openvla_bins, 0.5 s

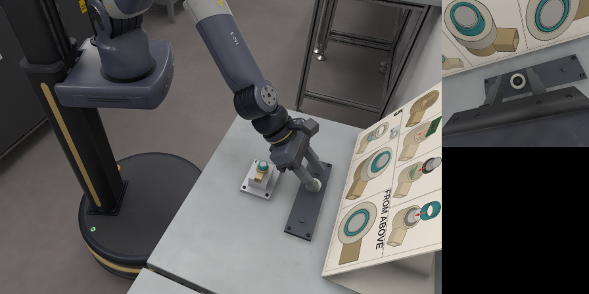R 209 64 753, 63 70 34, -41 66 -63, 45. Camera 633, -1 -69 -72

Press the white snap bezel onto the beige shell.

129 138 138 128 128 128 105
